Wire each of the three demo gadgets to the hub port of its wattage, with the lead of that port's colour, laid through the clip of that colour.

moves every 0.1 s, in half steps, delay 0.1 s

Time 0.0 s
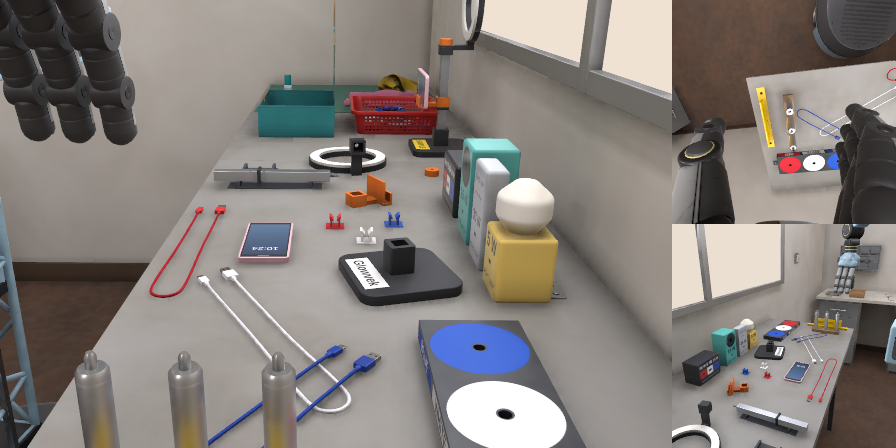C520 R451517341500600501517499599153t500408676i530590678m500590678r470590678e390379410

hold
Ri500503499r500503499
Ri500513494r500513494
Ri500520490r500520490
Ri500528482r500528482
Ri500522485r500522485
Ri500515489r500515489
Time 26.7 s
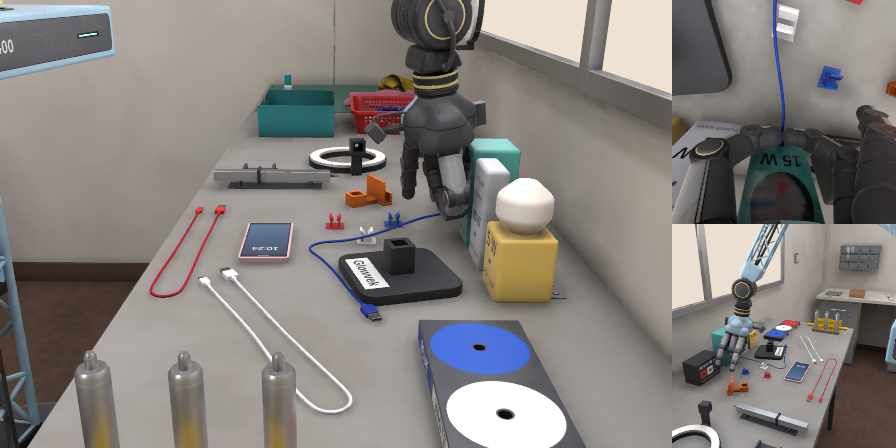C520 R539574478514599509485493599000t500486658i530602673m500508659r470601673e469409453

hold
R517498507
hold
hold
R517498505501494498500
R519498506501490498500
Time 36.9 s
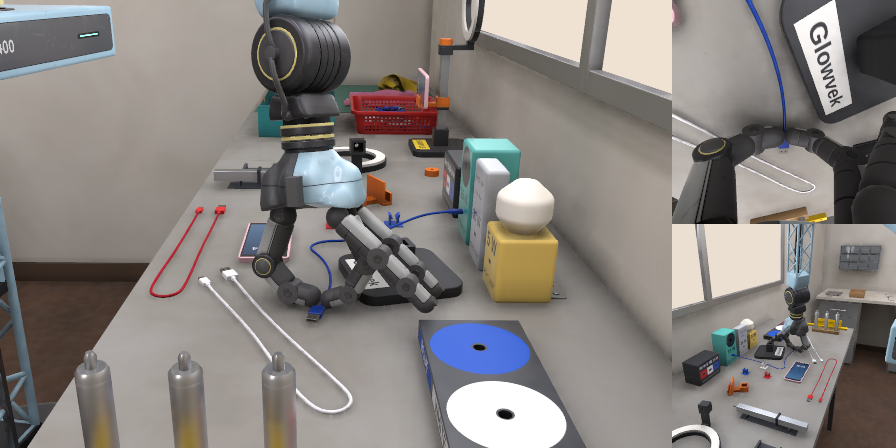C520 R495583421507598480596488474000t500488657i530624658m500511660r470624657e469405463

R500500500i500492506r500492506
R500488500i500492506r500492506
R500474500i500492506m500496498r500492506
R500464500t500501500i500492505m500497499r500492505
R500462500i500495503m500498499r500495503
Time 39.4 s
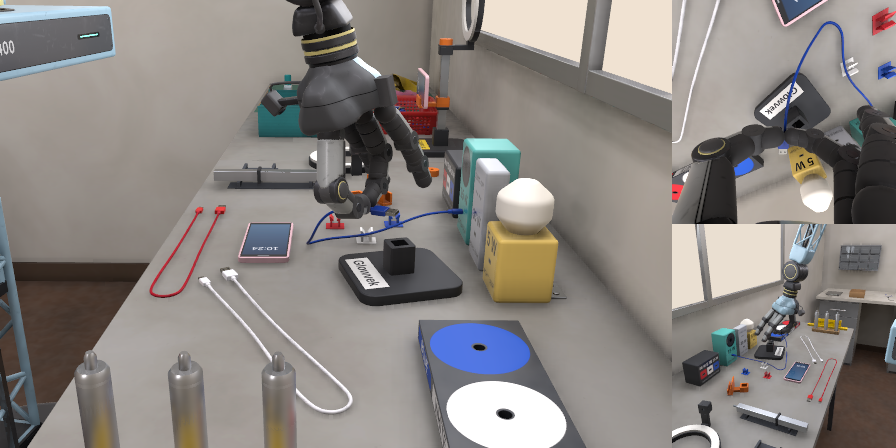C520 R508559438521598505544486589000t500488657i530602673m500510660r470601673e441388436

R521498534502436501500e486532429
R520500536502436501500e492538434
R519504538502436501500
R517506537503436499500
R518508540503436499500
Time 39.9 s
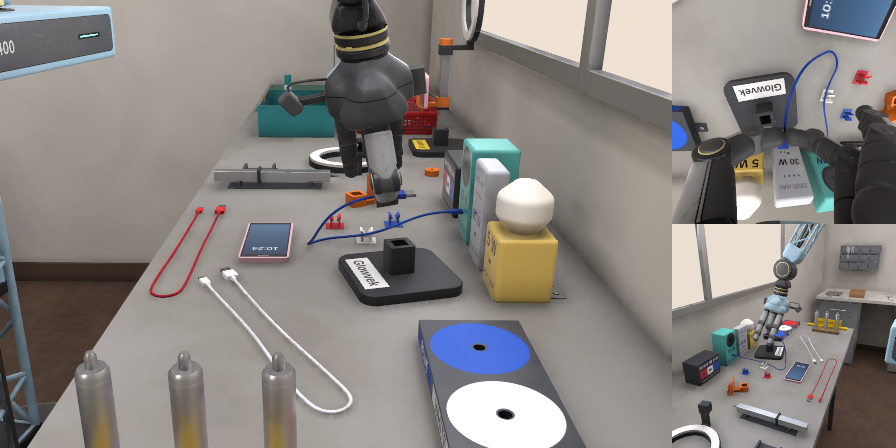C520 R514558447514598517486485598000t500488657i530601674m500510660r470600674e439396420

R516510539502436501500
R516510541502436501500
R516510541502436501500
R515510543502436501500
R516514550502436501500
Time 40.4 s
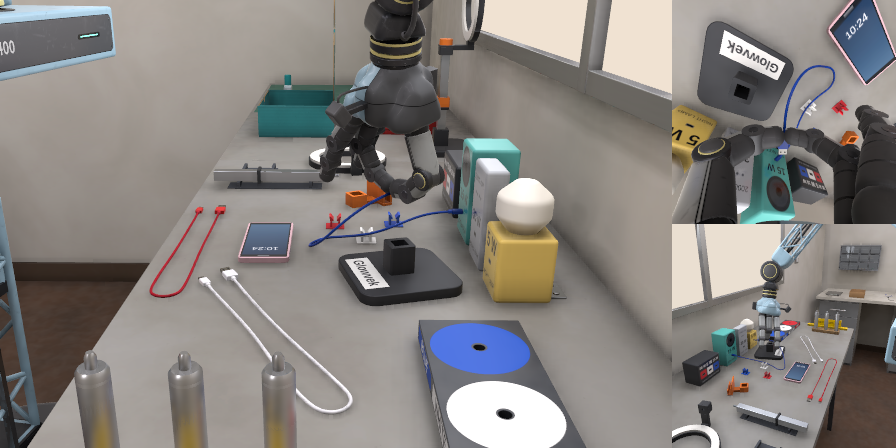C520 R518560458502597524433484573000t500488657i530601674m500510660r470600674e443409410

R516518561500438500500
R512524576500448500500
R507530594500460500500
R504534597500470500500
R502534591500476500500
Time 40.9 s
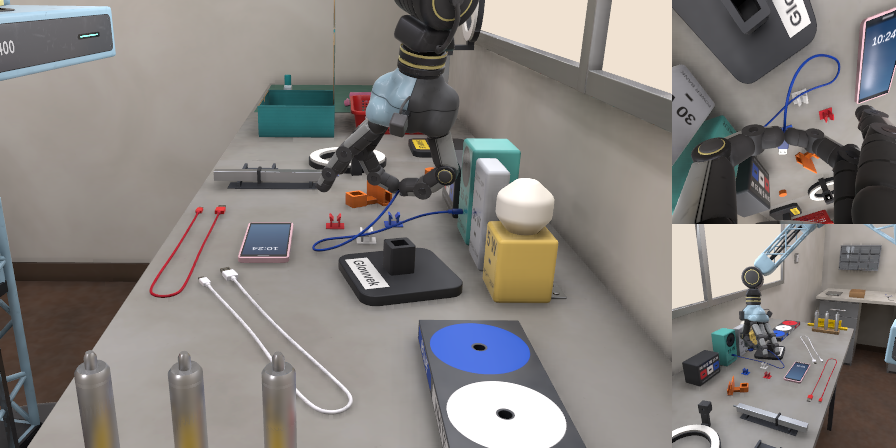C520 R521565475489597522406483530000t500488657i530601674m500510660r470600674e456422413

R503530577500484500500m500497499
R504528560t500502499i500503498m500498500r500504498
R504524547500498500500i500506497r500506496
R504522538i500507496m500498499r500507496
R502514522i500506496m500497498r500506496
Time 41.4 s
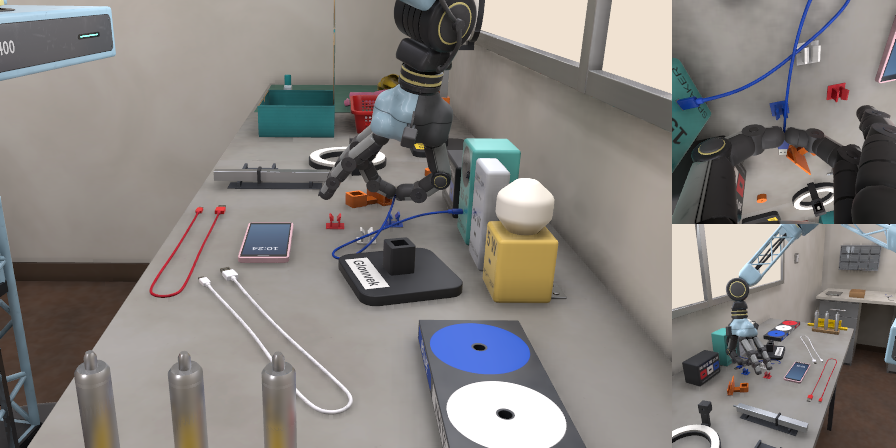C520 R522573494486597520403482518000t500489657i530603672m500510661r470603672e468428424

R501504509501500498500
hold
hold
R503506497504502500500
R505512493506502500500
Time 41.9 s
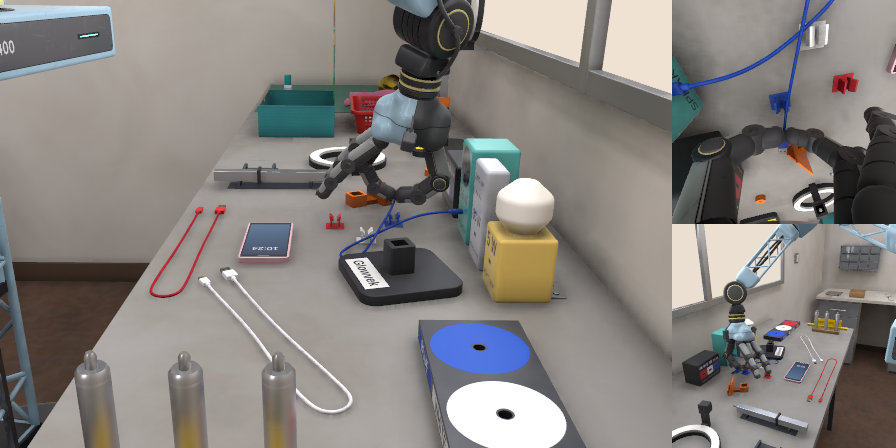C520 R522575497486597520403483518000t500489657i530609669m500510661r470609669e470429426

R505516493511502500500i500501499r500501499
R503518499511502500500
R498518499511502500500
R494516500513502499500
R494516498512502498500
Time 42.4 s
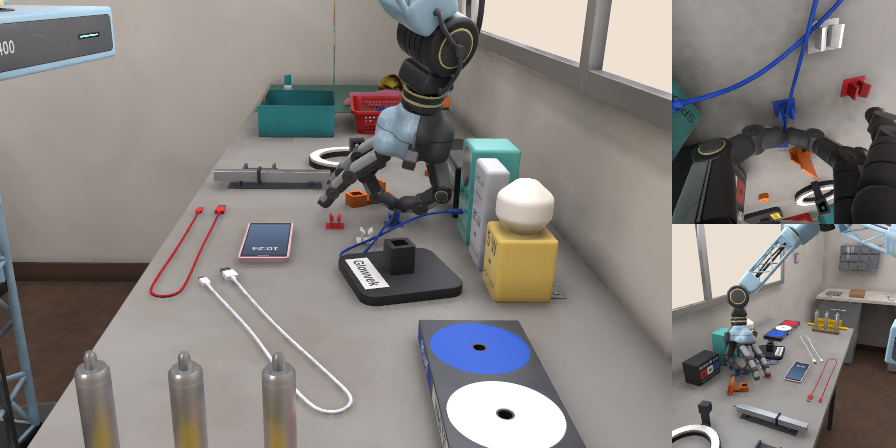C520 R523579497487595528404481518000t500489657i530610668m500510661r470610668e469436419

R495514496509502499500
hold
hold
hold
hold
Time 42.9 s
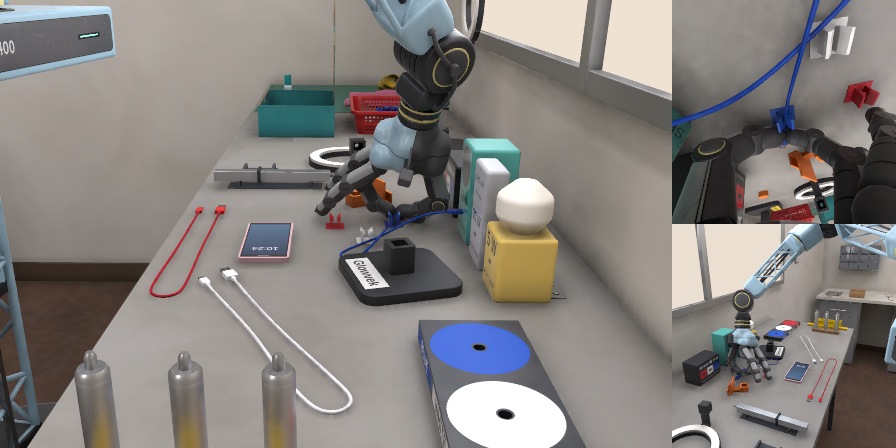C520 R522582497487593535404480518000t500489657i530610668m500510661r470610668e467441413

R499494517490502503500
R500488532482508506500
R505482536484518508500
R510480523490530509500
R511476509495534507500i500500501m500496497r500500501
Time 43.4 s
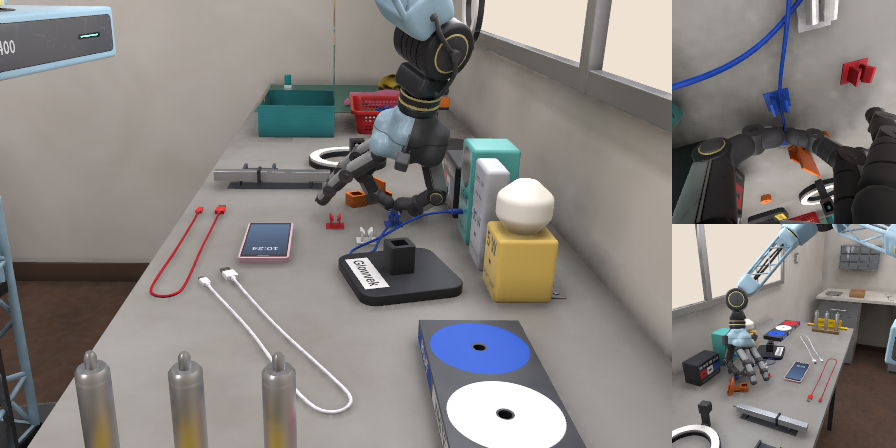C520 R523580502486595527406479526000t500489657i530610668m500510661r470610668e471435424

R511476509498536506500i500498502m500495497r500498502
R510476506499540508500t500502499i500496503r500496503
R512478503501546509500i500495503r500495503
R511482500501544509500t500503498i500495503r500495503
R506488500501540507500i500495503r500495503
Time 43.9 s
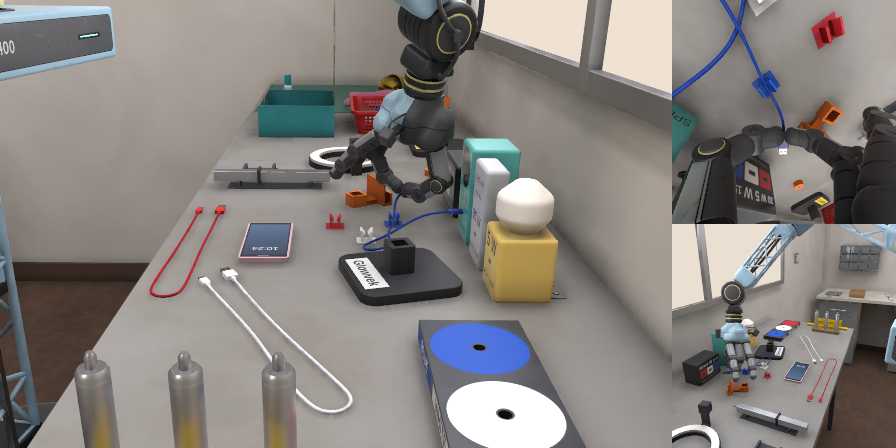C520 R526574503490595529423473558000t500488658i530607670m500510660r470607670e470427429

R509492499500544504500i500495502r500495502
R507492499499550502500
R504494500497548501500
R504496500494542498500
R505502498491542496500i500499501r500499501
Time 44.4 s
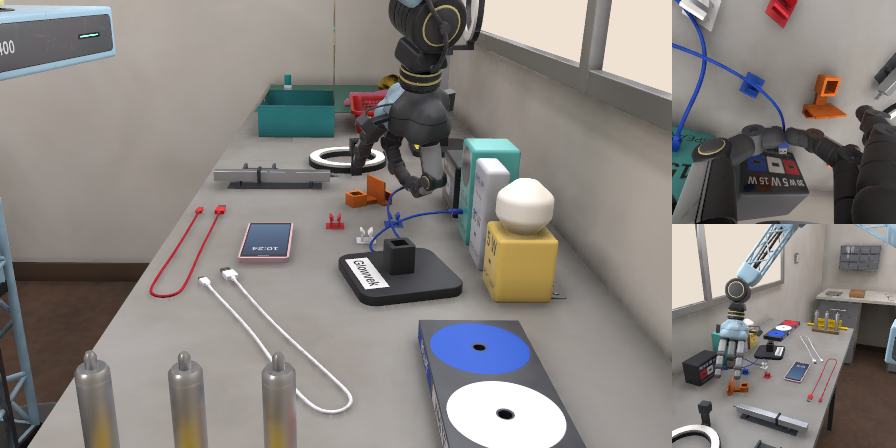C520 R528572503500595531459472586000t500488658i530601673m500510660r470601673e468417437

R504504500487544495500
R504504502483536493500
R504506500481526492500e504458618
R504508500479520494500e505470614
R509506499478516495500e504478616
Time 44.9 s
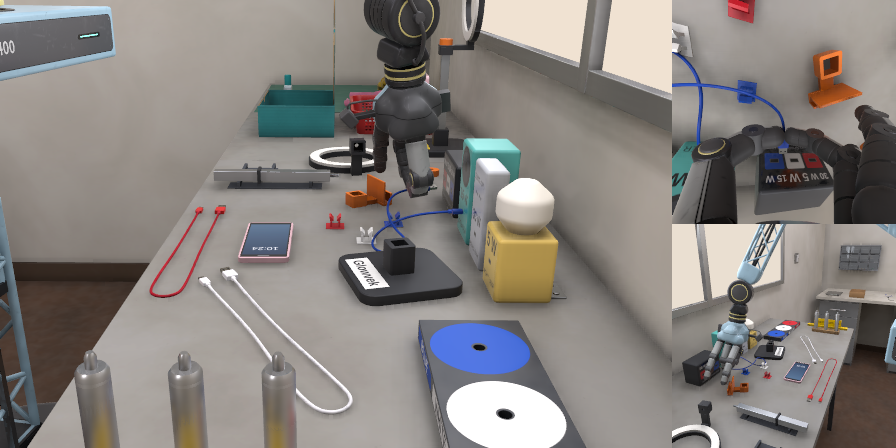C520 R529573503512598518486483598000t500488658i530600674m500510660r470600674e469407458

R508504501482510497500e502486596
R504502502490504498500e500494554
R501500498
R501498498498500499500
R500500500
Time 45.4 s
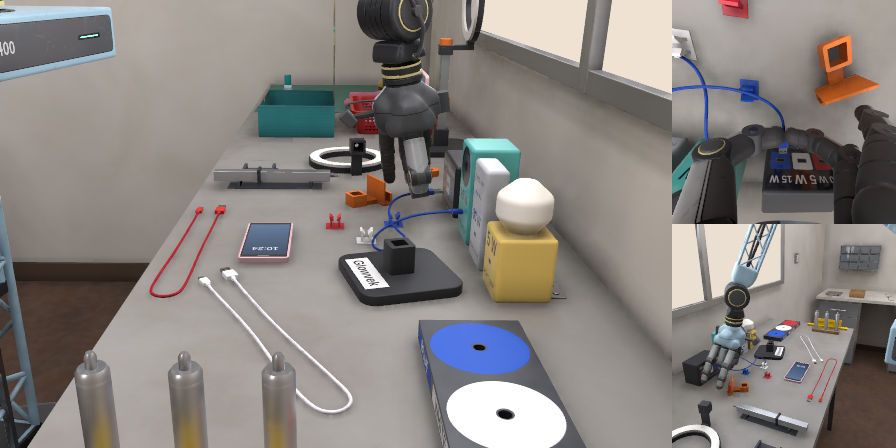C520 R531574502516599506494495600000t500488658i530600674m500510660r470600674e470404476

hold
hold
R497494497508494501500
R493486495516488502500
R493482486519482501500e489510383
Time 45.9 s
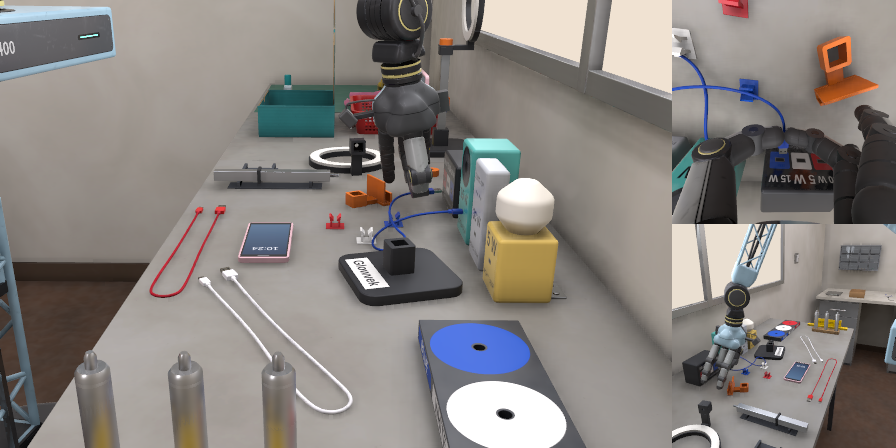C520 R531574503516598507492494600000t500488658i530600674m500510660r470600674e469404473

R490484487518474503500e487516384
R491486490518470503500e486526386
R491488485516466502500e485532388
R487490479512452503500e486542391
R485496479506440502500e489550400
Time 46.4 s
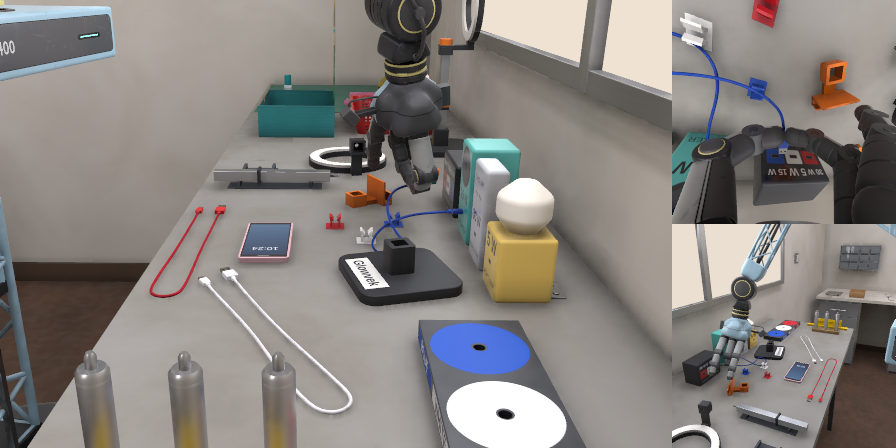C520 R528570500510596525470479593000t500488658i530600674m500510660r470600674e466408445

R486500475502436501500e493552417
R485502474502436501500e495546433
R485504472501436498500e497542449
R484508470499434497500e499538461
R485510468497436497500e499532470
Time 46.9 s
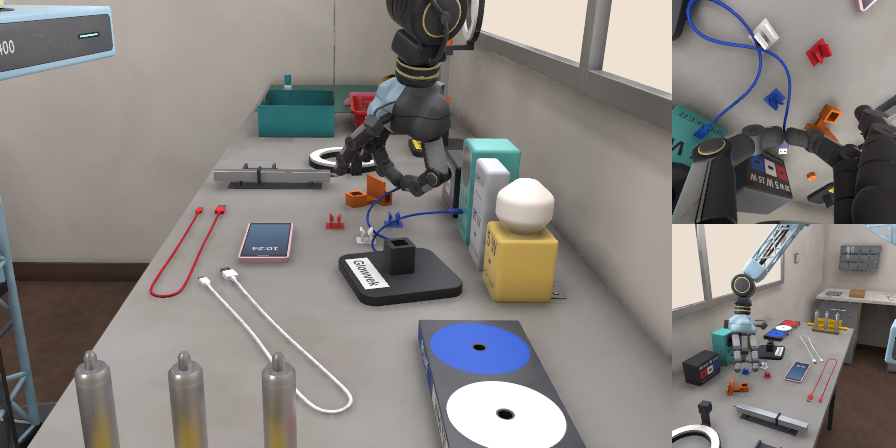C520 R524569494493596529424477561000t500488658i530600674m500510660r470600674e464420425

R486512475496440494500e504526480
R493516501498456495500
R499520528499472497500
R504520543498486499500
R504516543498494499500
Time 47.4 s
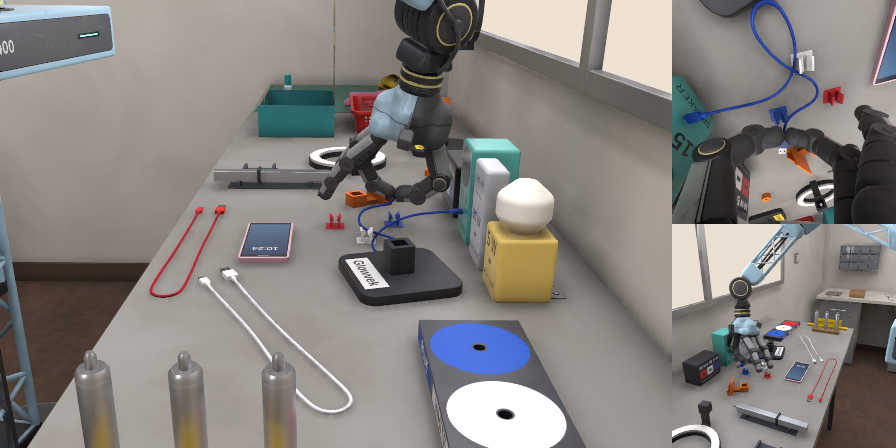C520 R521573491485596522404481521000t500488658i530600674m500510660r470600674e466427422

R502508527
R501502509500500500500
hold
hold
R501502509499490497500
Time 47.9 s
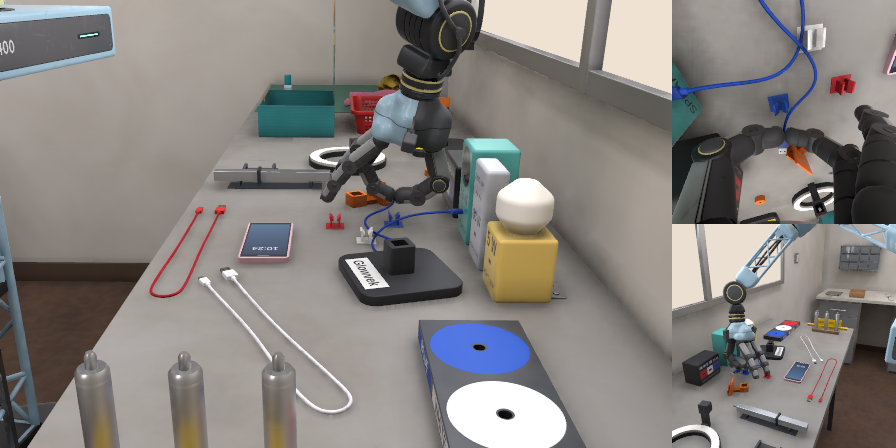C520 R522575497485597521404481518000t500488658i530600674m500510660r470600674e470429426

R499504519500480496500
R499504523500476496500
R498502521500478496500
R499502513499486497500
hold
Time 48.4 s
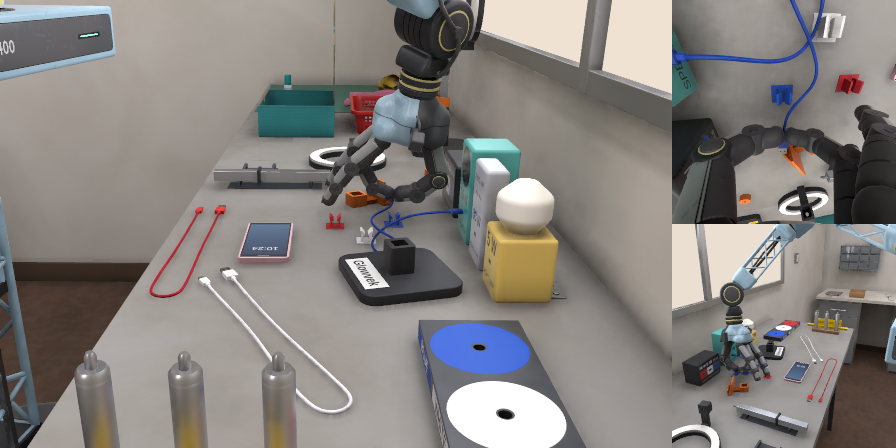C520 R522576501485597518401484503000t500488658i530600674m500510660r470600674e472430429

hold
hold
R500488500
R500474500501500498500
R503460497500500496500
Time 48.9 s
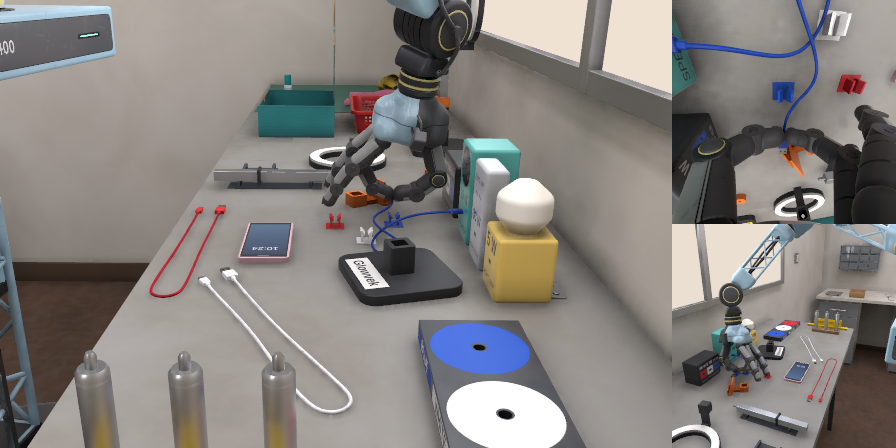C520 R522575501485597518401484501000t500488658i530600674m500510660r470600674e472430429

R506454496500500496500
R508460497
R510470496501500498500
R508484497
Rt500504498m500496499
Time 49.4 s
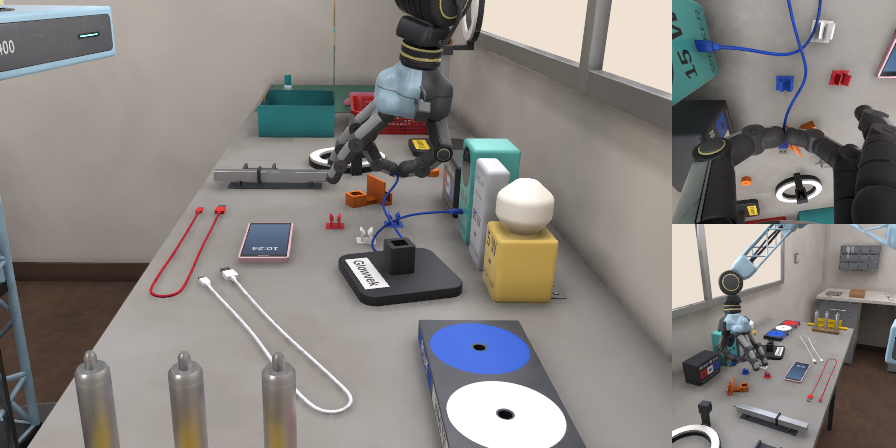C520 R524566501488598518401487501000t500488658i530600674m500510660r470600674e468423429

hold
hold
hold
Rm500494497
R498504499500494500500
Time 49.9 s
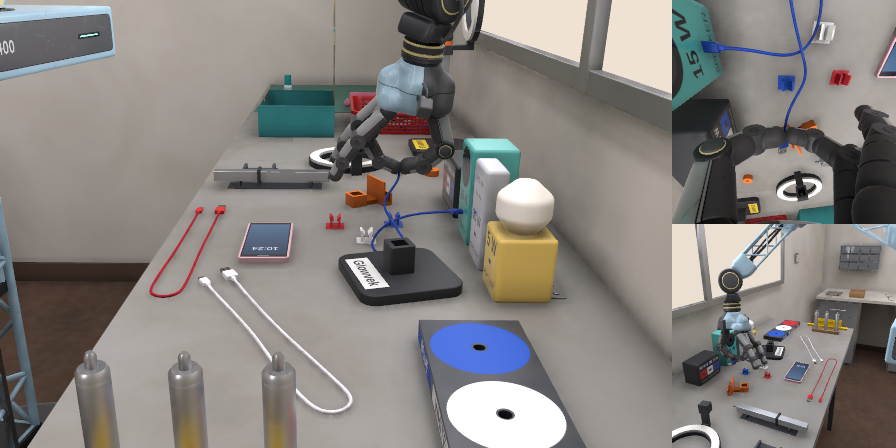C520 R524565500488598518401487501000t500489657i530600674m500511662r470600674e467423428

R494512498500482500500
R491522496499470502500
R488534493499458502500
R489540489498460504500
R493542486498472504500
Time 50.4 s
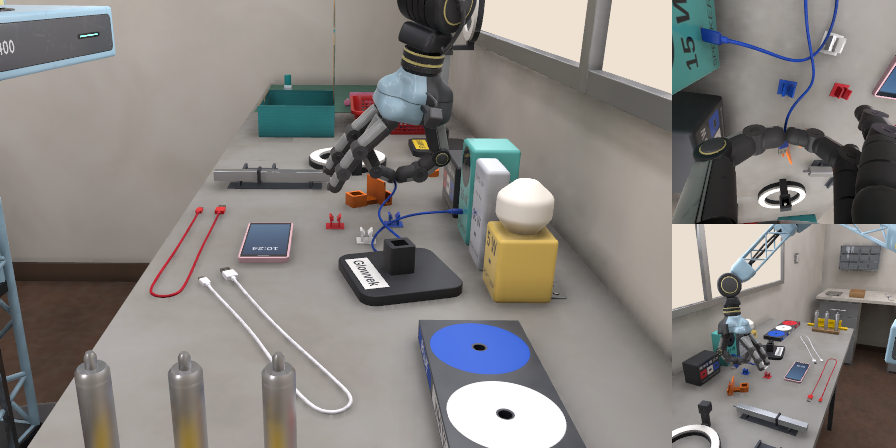C520 R522569500484598515403487480000t500489657i530600674m500511662r470600674e470428427

R496532488499484502500
hold
hold
hold
R500500500
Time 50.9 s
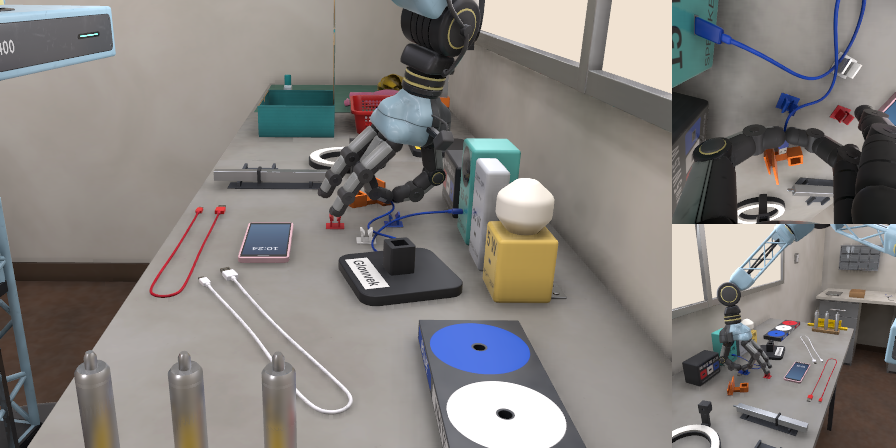C520 R521576497480597512407485467000t500489657i530600674m500511662r470600674e472434427

R501504498501500503500
R502510496
R502516496505500504500
R499516497507500505500
R499516497507500505500
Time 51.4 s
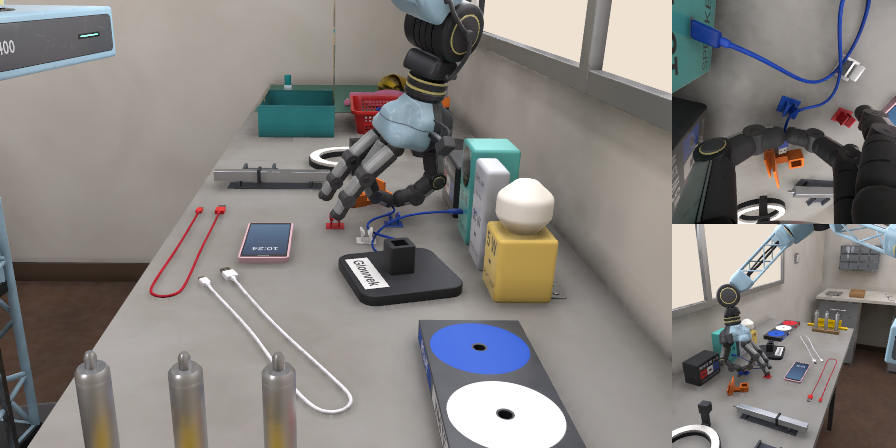C520 R521577497478597513407483467000t500489657i530600674m500511662r470600674e473437426

R498516499505500504500t500502499i500502499m500495497r500502499
R497516501i500505498r500505497
R498514499502500501500i500506497r500506497
R498510499i500505497r500505497
R498506499
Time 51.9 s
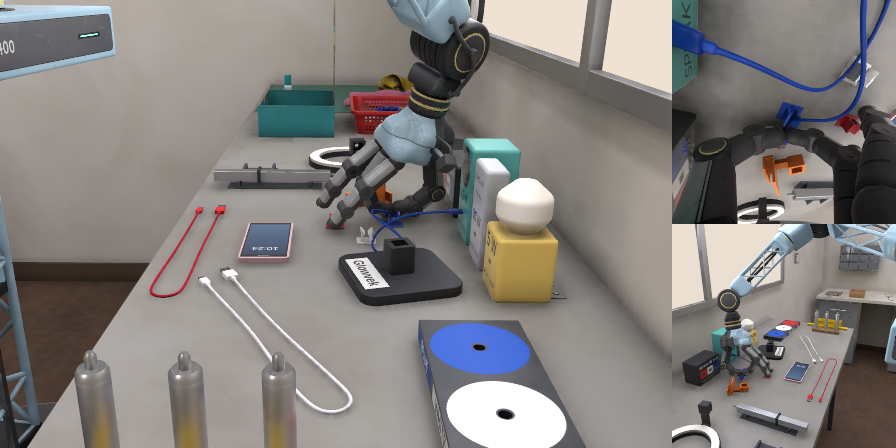C520 R521582497475595517408482466000t500489657i530604672m500511662r470603672e474442423

Rt500501500i500503498r500503498
Ri500503498r500503498
Ri500503498r500503498
R498500504500498500500
R497498512498494499500t500502499i500501500r500501500
R495498517496488498500i500498501m500494497r500499501
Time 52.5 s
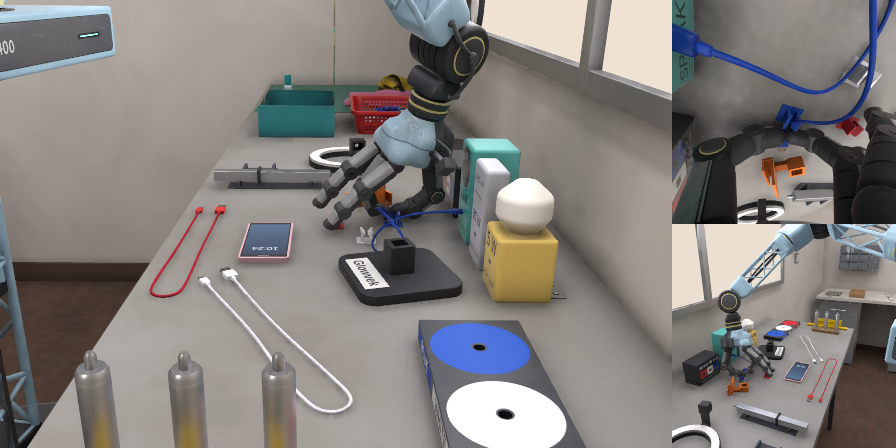C520 R521582497475595517408482465000t500489658i530609669m500511661r470609669e474442423

R492498520494482498500i500497502r500497502
R490498520495478496500
R491498516495478496500i500498501r500497502
R495498511497484497500i500497501m500494496
R497500507t500503498i500496502r500497502
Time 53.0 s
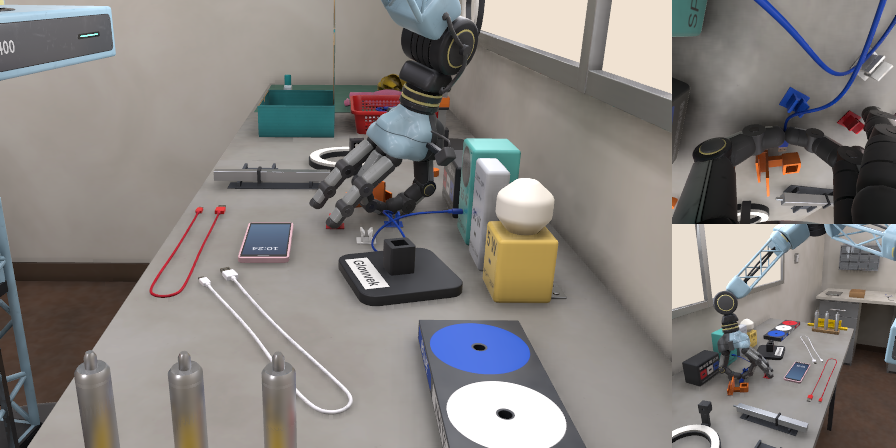C520 R519582501476597509414483452000t500489658i530607670m500510661r470607670e476440429

Ri500496502r500496502
Ri500497502
Ri500497502r500497502
R501490498497504501500
R502472496497510503500
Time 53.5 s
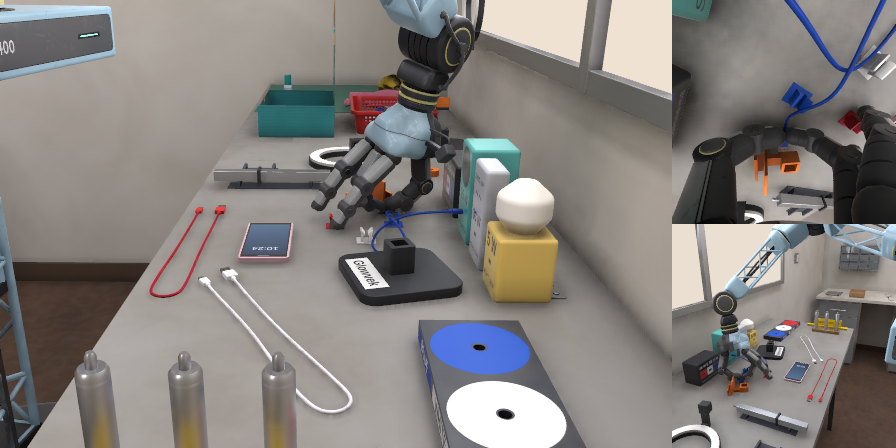C520 R518582502476597508415483449000t500489658i530602673m500510661r470602673e477440430

R503462497497522503500
R504464495497538503500
R507474494498548504500e484480487
R506482496500546504500
R508488497500548504500
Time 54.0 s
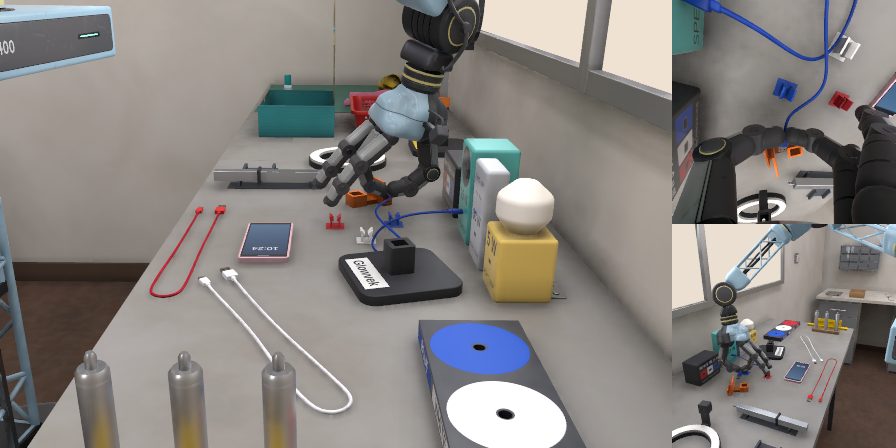C520 R519574501476596511406480473000t500489658i530600674m500510661r470601674e474433430

R510486497498556504500
R510488496498562504500
R510490496501562503500
R512492498501556503500
R509494499501548503500
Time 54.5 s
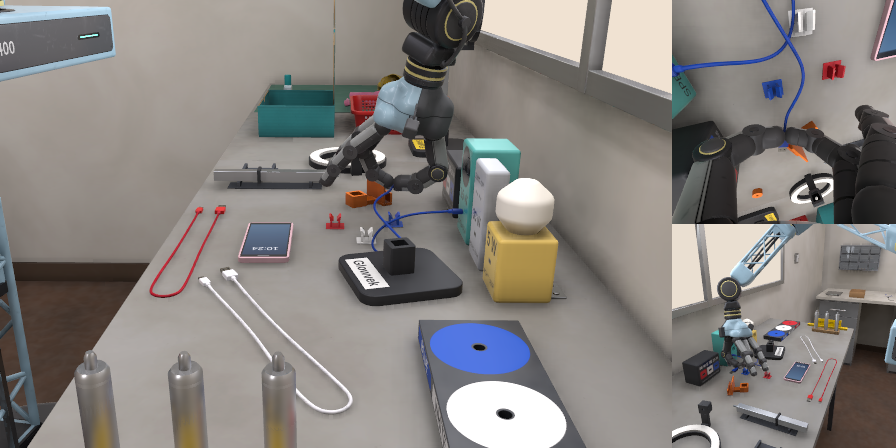C520 R522571501483596523407476528000t500489658i530600674m500510661r470601674e469426428

R510494502501548503500
R511494500501554503500
R511496500499560502500
R512498503499562502500
R511500505499558502500
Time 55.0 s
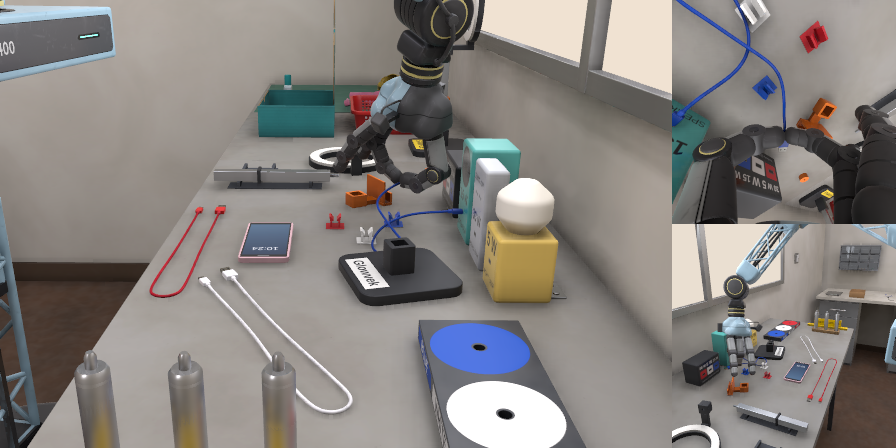C520 R525570501492595529429474566000t500489658i530600674m500510661r470601674e467420431

R509502504498548499500
R507504503496544498500
R508506506493548497500
R508508506490548494500
R508508507487536490500e505460604
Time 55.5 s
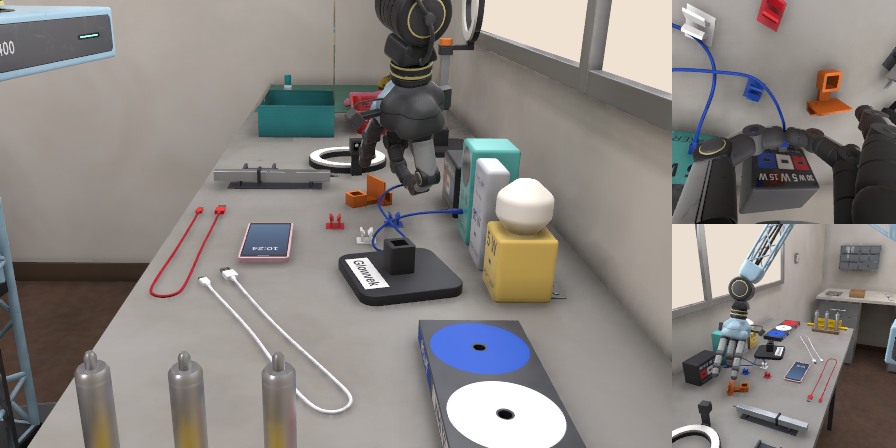C520 R528571502506596526468477592000t500489658i530600674m500510661r470601674e467411444

R505510504485524489500e506468602
R506510502484518491500e505474608
R507508505484516491500e503480614
R507506503484514491500e500484617
R506504500489508495500e499490588
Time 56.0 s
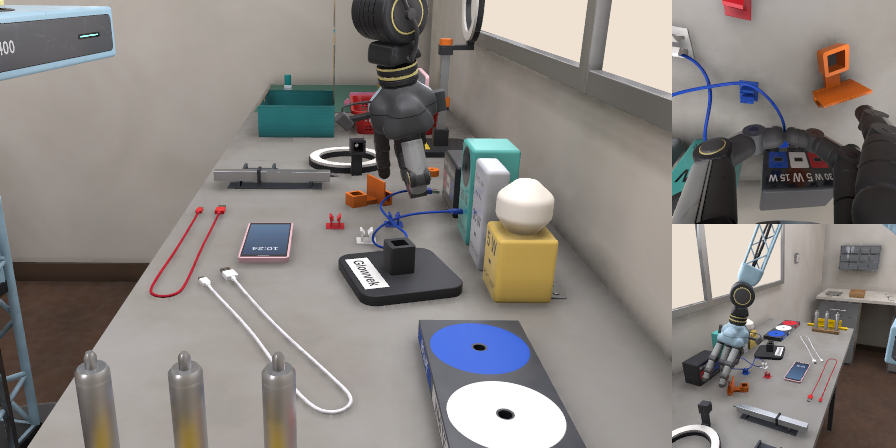C520 R530574503519598512490490599000t500489658i530600674m500510661r470601674e469404470

Re499496545
R500500500496500498500e500498515
R498500499498500499500e500498506
Re500500504
R500500500
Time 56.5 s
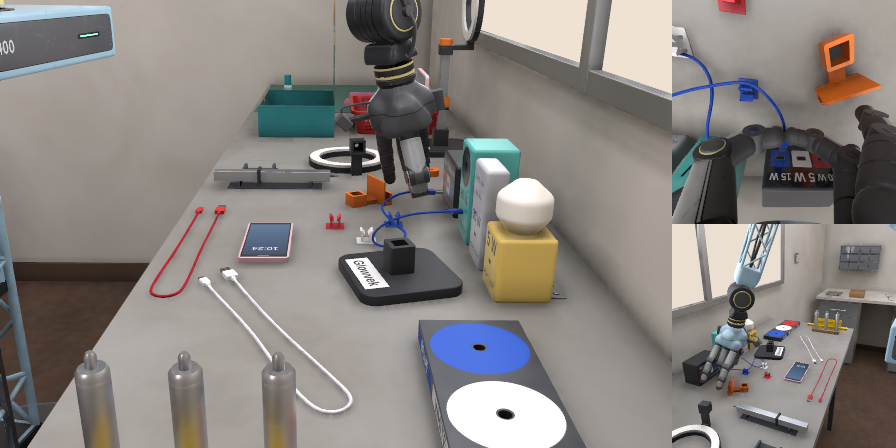C520 R531574503521598506494495600000t500489658i530600674m500510661r470601674e469402481

hold
R501500498502500496500
R503502497505500493500
R506500496507500492500
R507500494507500492500
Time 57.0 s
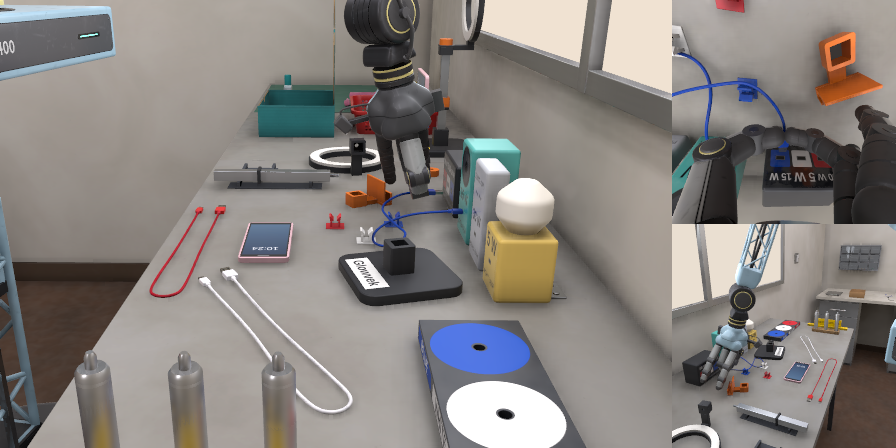C520 R531574503523597507494494600000t500489658i530600674m500510661r470601674e469402482

R504500495
R501500498501500498500
R500500500
hold
hold
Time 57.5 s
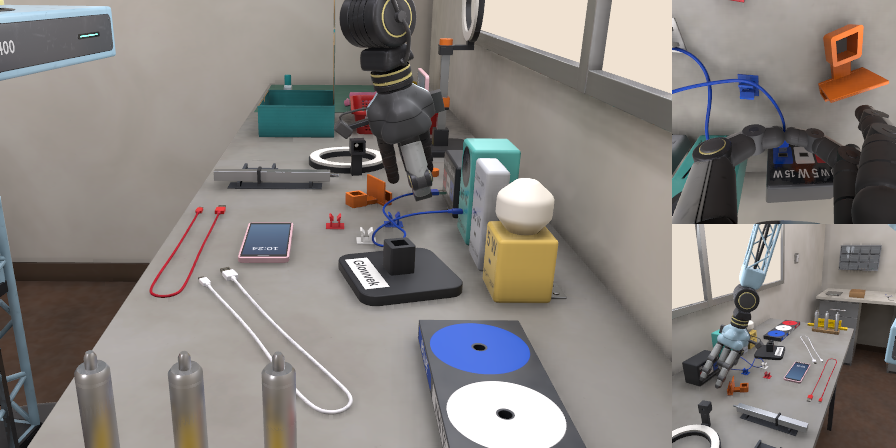C520 R532574502527596510494491599000t500489658i530600674m500510661r470601674e469402480

R504498500
R509494499
R509496499
R506500500
R506502502
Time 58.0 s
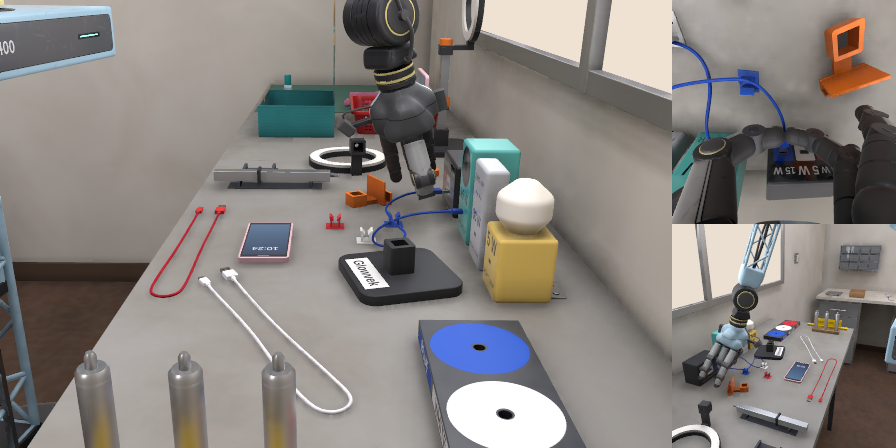C520 R534574502527596510494491599000t500489658i530600674m500510661r470601674e469402479

hold
R503500499
R503500499
R504500500
hold
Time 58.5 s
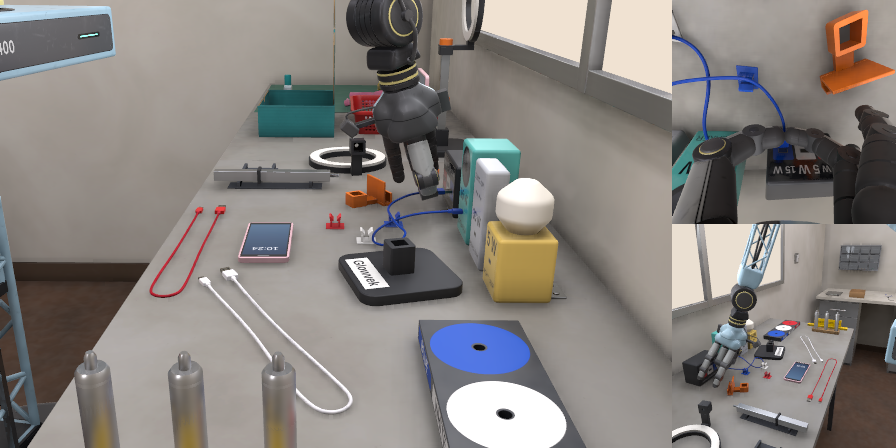C520 R535574502527596510494491599000t500489658i530600674m500510661r470601674e469403479

R503498499
hold
hold
hold
R501500503
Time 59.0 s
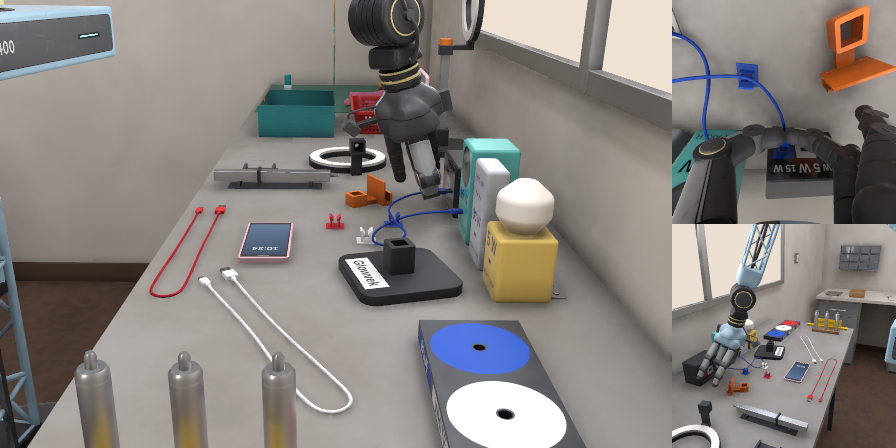C520 R535574502527596510494491599000t500489658i530600674m500510661r470601674e469403478

R500500504
R501498507
R501498507t500502499i500502499m500495497r500502499
R502498505501498498500i500505497m500496498r500504497
R503498503500496500500i500507496m500496497r500506496
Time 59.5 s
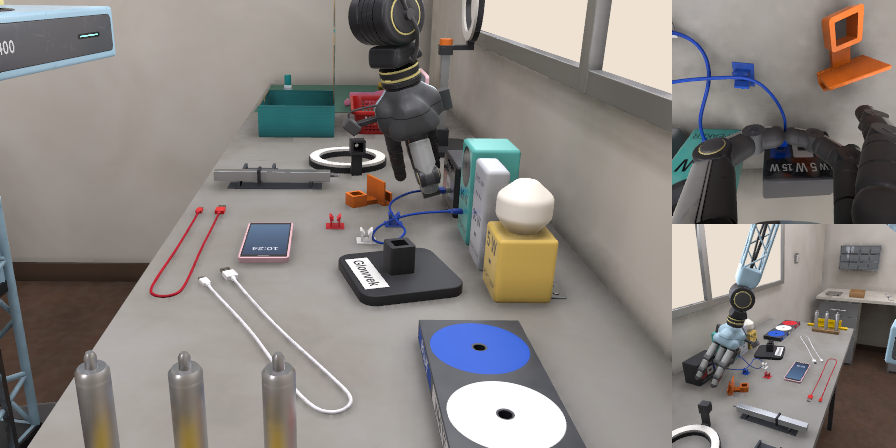C520 R536574503527596510494491599000t500488658i530601673m500510661r470602673e469403479

R506498502500496500500i500507496r500506496
R508500501500496500500i500505497r500505497
R512500503500496500500
R513500501500496500500m500495497
R514498502501496498500i500498501m500494497r500499501
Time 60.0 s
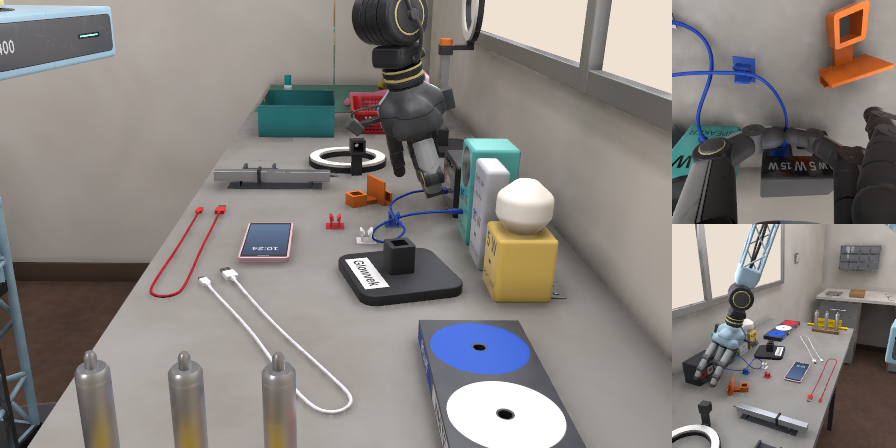C520 R537574503526596511490491599000t500488658i530609669m500511661r470609669e470404477

R517498501501496498500t500503499i500496502r500496502
R519498501500496500500t500504498i500494503r500495503
R519500501500496500500i500495503r500495503
Ri500496503r500496502
Ri500497502r500496502
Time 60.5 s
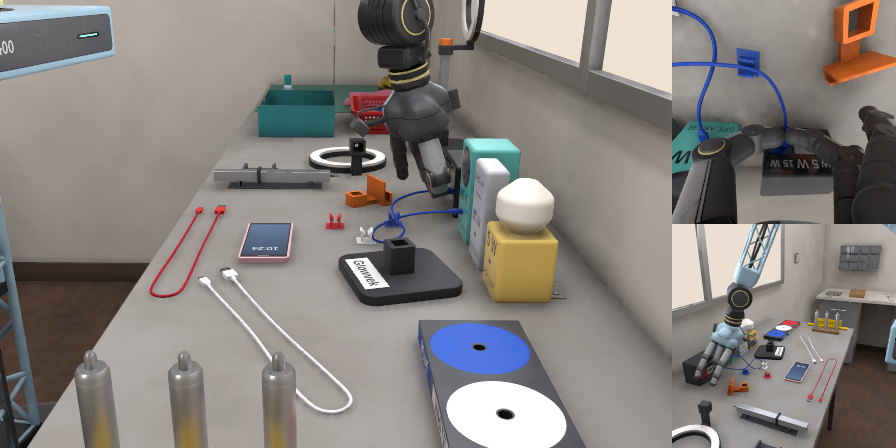C520 R538573503526596512488491599000t500488658i530603672m500510661r470604672e470405474

hold
hold
R507500503t500505498i500498501m500491495r500498501
R502500501t500504498m500493496
R498500499t500501500i500499500m500497499r500499500
R496500500t500499500i500501500m500501500r500501499
